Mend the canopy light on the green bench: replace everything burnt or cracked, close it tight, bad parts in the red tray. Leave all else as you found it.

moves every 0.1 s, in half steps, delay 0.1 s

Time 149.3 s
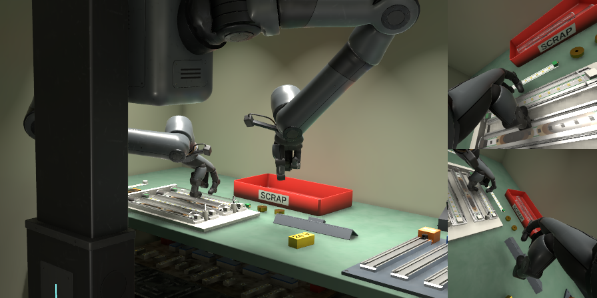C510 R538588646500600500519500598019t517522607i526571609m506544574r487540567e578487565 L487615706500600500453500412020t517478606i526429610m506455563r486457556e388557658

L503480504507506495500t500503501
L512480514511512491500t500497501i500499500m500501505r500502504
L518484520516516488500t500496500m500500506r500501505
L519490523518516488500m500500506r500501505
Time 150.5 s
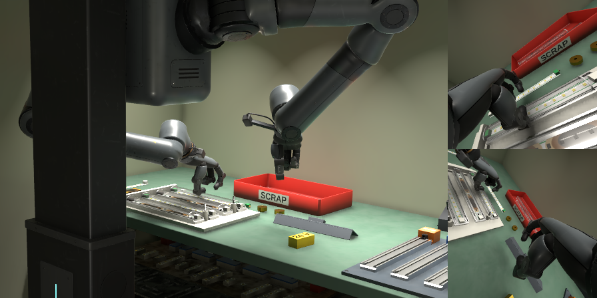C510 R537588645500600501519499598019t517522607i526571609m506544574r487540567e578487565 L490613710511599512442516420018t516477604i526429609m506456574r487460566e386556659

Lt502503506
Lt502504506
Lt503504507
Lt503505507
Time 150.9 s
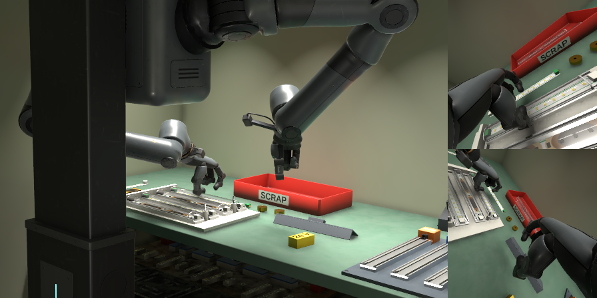C510 R537588645500600501519499598019t517522607i526571609m506544574r487540567e578487565 L490613710511599512442516420018t516477604i526429609m506456574r487460566e386555659

hold
hold
L501524504t504505507
L501512504t504505507
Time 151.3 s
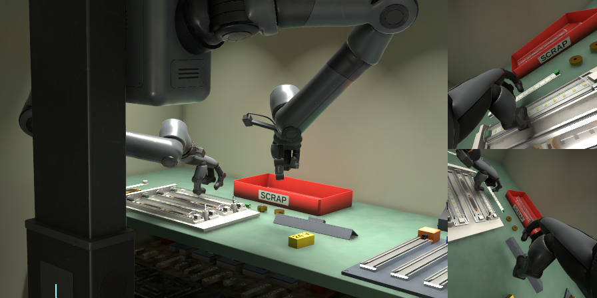C510 R537588645500600501519499598019t517522607i526571609m506544574r487540567e578487565 L490612711510599512442516420019t516478606i526429609m506456574r487460566e386555660

L501494504
L502476502t504504504
L502456500
L500444498t499498497
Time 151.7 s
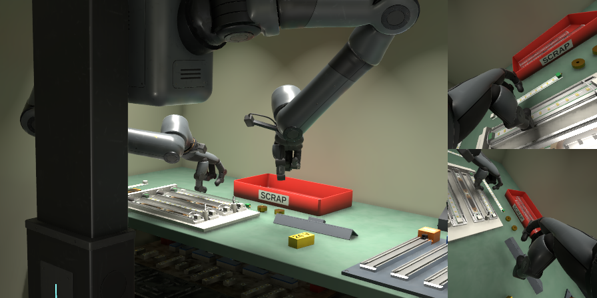C510 R538588646500600500519500598019t517522607i526571609m506544574r487540567e578487565 L491609712510599512442515420024t520482612i526429609m506456574r487460566e385555660

L496452498t497497496
L498468502t497496496
L500486502
hold
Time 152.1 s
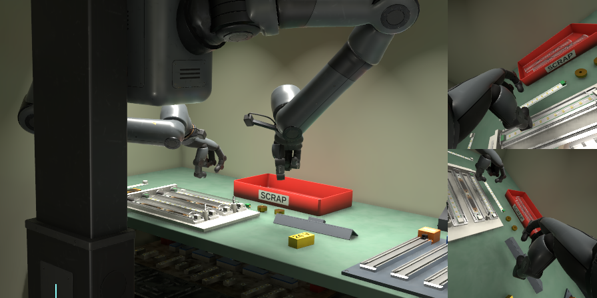C510 R538588646500600500519500598019t517522607i526571609m506544574r487540567e578487564 L491600711510599513443516420020t518479608i526429609m506456574r487460566e384553662

hold
L500500498
Li500500501
Lt500502503i500497506m500500505
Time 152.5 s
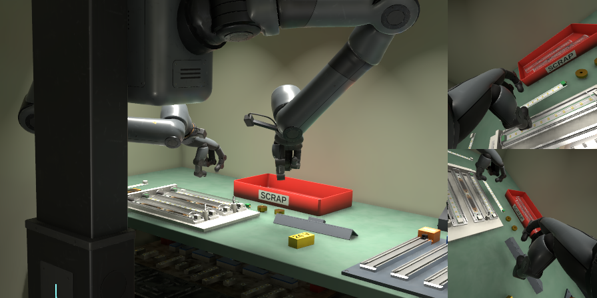C510 R538588646500600500519500598019t517522607i526571609m506544574r487540567e578487565 L491600711510599512443516420020t517478608i526429609m506456574r487460566e384553662

Lt499511512i501486514m500495523
Lt499524515i502473514m500476541
Lt500529510i503471507m500445542
Lt501524503m500444527
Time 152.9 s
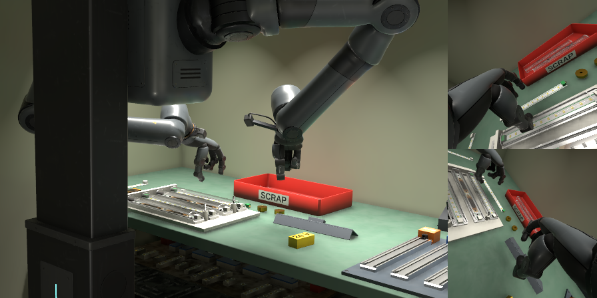C510 R538588646500600500519500598019t517522607i526571609m506544574r487540567e578487565 L491600711510599512443516420052t516494622i528407624m506444608r487460566e384553662

Li501492499m500463508
Lm500483500
hold
Lt500501500
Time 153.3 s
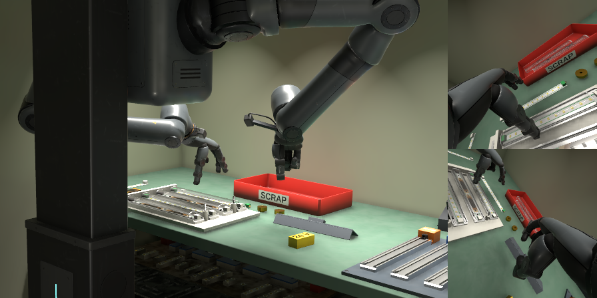C510 R538588646500600500519500598019t517522607i526571609m506544574r487540567e578487565 L491600711510599512443516420096t517512622i529393623m506395625r487460566e384553662

hold
L500498500t500491502i500502501m500503500
L496492499t500487502i499508501m500509500
L488484500t500493501i499511501m500512500
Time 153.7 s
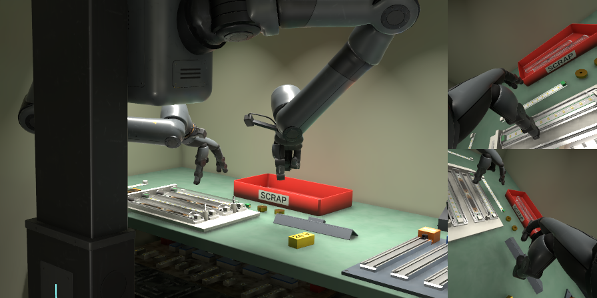C510 R538588646500600500519500598019t517522607i526571609m506544574r487540567e578487565 L490599711510599512443516420096t517510623i529395624m506395625r487460566e384553662

L464488499498502502500i499506500m500505500
L436494500496502503500i500504500m500505500e444460499
L409500498493504505500
L393500498493504507500
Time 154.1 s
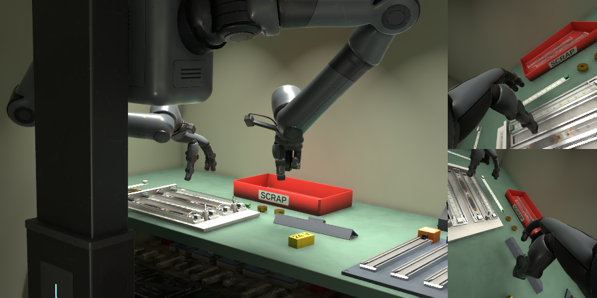C510 R538588646500600500519500598019t517522607i526571609m506544574r487540567e578487565 L481597711509599510441513420083t517504625i528405625m506404625r487460566e377549661

L387500498493504507500t500498499
L387502498493504505500t500499500i500501500m500501500
L387502498493506505500t500493501i500504500m500503500r500500499
L394502496493504507500t499498500i500501500m500499500r500500501
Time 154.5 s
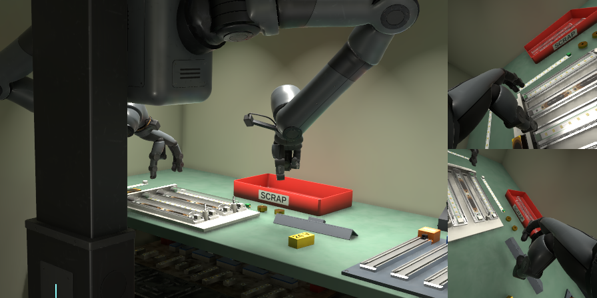C510 R538588646500600500519500598019t517522607i526571609m506544574r487540567e578487565 L456598710505600505438507422080t517503624i528406625m506406625r487460566e359532657

L406500496495504507500i500499500m500499500
L422500498495504505500r500500501
L446500499
L468502500
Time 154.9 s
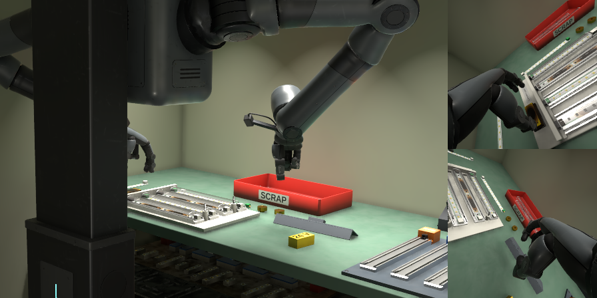C510 R538588646500600500519500598019t517522607i526571609m506544574r487540567e578487565 L437598709501600501435501424078t516501624i528406625m506406625r487460567e349514652

L486502500500500502500
hold
hold
hold
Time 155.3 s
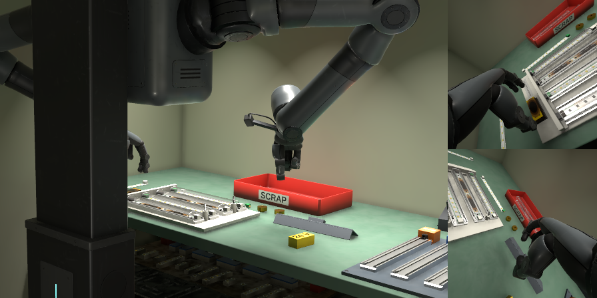C510 R538588646500600500519500598019t517522607i526571609m506544574r487540567e578487565 L435598709500600500435500424078t516501624i528406625m506406625r487460567e348510650

hold
L498510500
L498522500e504512502
L500538500
L500550500
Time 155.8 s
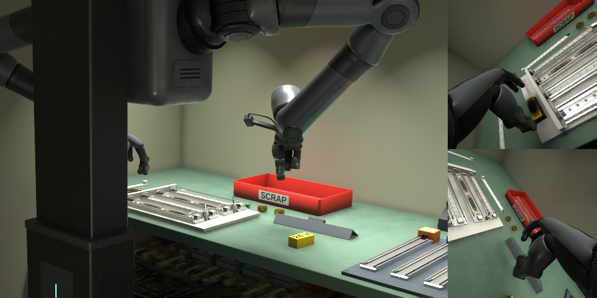C510 R538588646500600500519500598019t517522607i526571609m506544574r487540567e578487565 L434600709500600500435500424078t516501624i528406625m506406625r487460567e348512650

L500550500
L500542500
L500530500
L500522498
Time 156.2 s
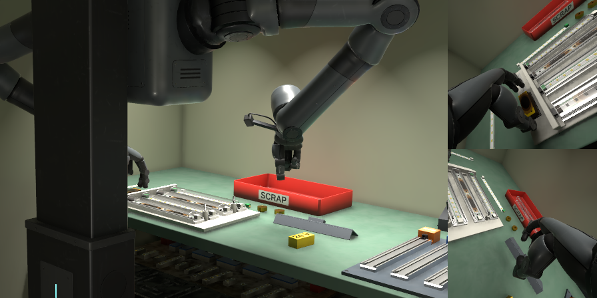C510 R538588646500600500519500598019t517522607i526571609m506544574r487540567e578487565 L434610710500600500435500424078t516501624i528406625m506406625r487460567e351520649

L500512498
L500504500
hold
hold
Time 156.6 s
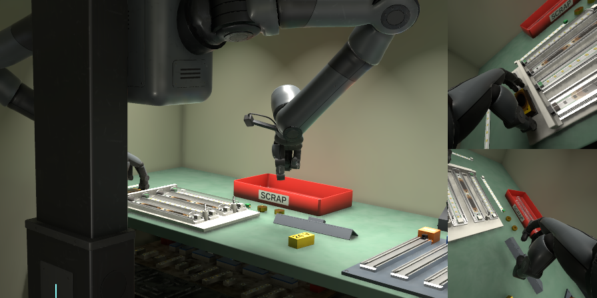C510 R538588646500600500519500598019t517522607i526571609m506544574r487540567e578487565 L434613709500600500435500424078t516501624i528406625m506406625r487460567e352522648

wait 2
Lt500494500i499505500m500506500
Lt500488500i499511500m500511500
Lt500488500i499512500m500512500
Lt500489500i499511500m500511500
Lt501489500i500504500m500505499r500500499
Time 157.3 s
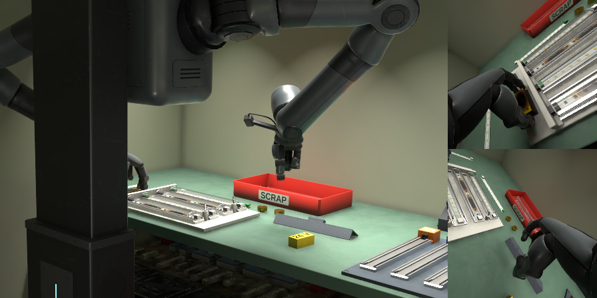C510 R538588646500600500519500598019t517522607i526571609m506544574r487540567e578487565 L434613710500600500435500424060t516491624i527415625m506415625r487460567e352522648

Lt503468494i499514498m500514496r500500497
Lt505449483i498524496m500524493
Lt506447480i498527495m500526492r500500497
L500496500t506445477i497532493m500531490r500500497
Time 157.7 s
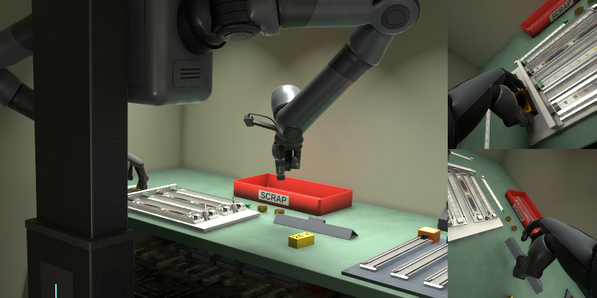C510 R538588646500600500519500598019t517522607i526571609m506544574r487540567e578487565 L434613710500600500435500424054t516487624i527417625m506417624r487459565e352522649

L500490500t506448480i498530494m500530491r500500497
L500484500t505454484i498527495m500526493r500500497
L500474500t504461488i498523496m500523494r500500497
L498470500t504467492i499518498m500519496
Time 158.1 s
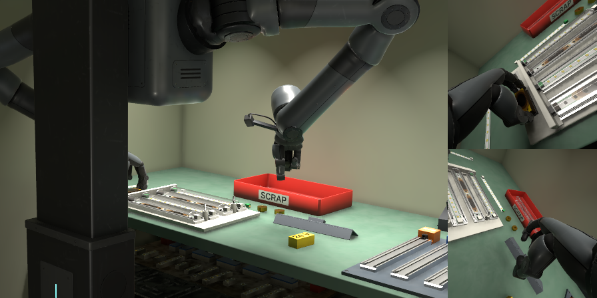C510 R538588646500600500519500598019t517522607i526571609m506544574r487540567e578487565 L434612710500600500435500424053t516487624i527417625m506417625r487459561e351521649

R500500498 L500468500t503475495i499514498m500515497r500499497
L502466500500500502500t503482497i499510499m500511498
L500466500t502489499i499506500m500507499r500499497
L500476500t502489499r500499498
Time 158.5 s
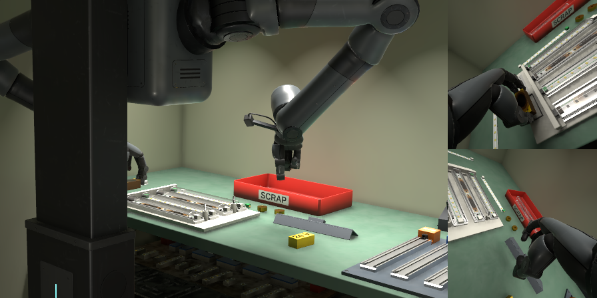C510 R538588646500600500519500598019t517522607i526571609m506544574r487540567e578487565 L434605710500600500435500424054t516488623i527418625m506417625r487459558e350516650

L500488500t502483498i499509499m500510498r500499500
Lt502470495i499515498m500515497
Lt504455487i498523496m500523494r500500502
Lt505448481i498527494m500526492r500500501
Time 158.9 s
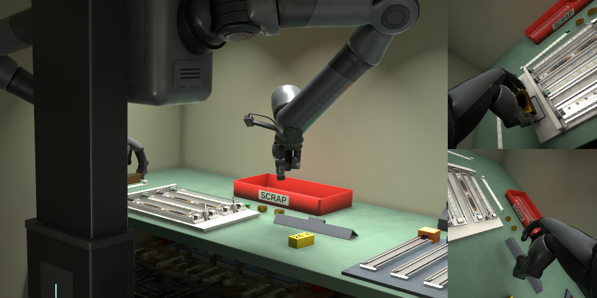C510 R538588646500600500519500598019t517522607i526571609m506544574r487540567e578487565 L434602710499600500435500424055t517489623i527418625m506418625r486458557e349513651

L500494500t506449482i498526495
L504480501500502500500t506452484i498525495m500525493r500500499
L524474503502512500500t506457487i498522496m500523494
L555478509504528501500t505464491i499518497m500519495r500499499
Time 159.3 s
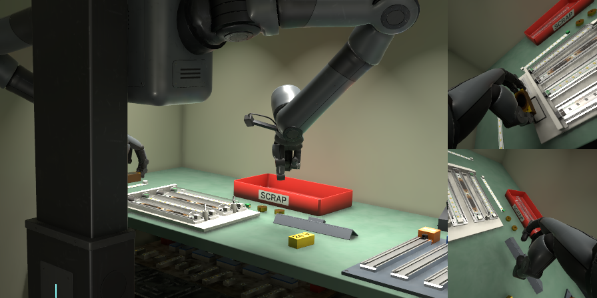C510 R538588646500600500519500598019t517522607i526571609m506544574r487540567e578487565 L435600710499600500435500424053t516488623i527418625m506418624r487458557e349512651

L589488517506542499500t504471495i499514499m500515497r500499499
L612496524506552499500t503479497i499510499m500511498e554510602
L620498525508556499500t502485499i499507500m500508499e565534591
L622498524508560499500t501488499i500506500m500507499e570546580
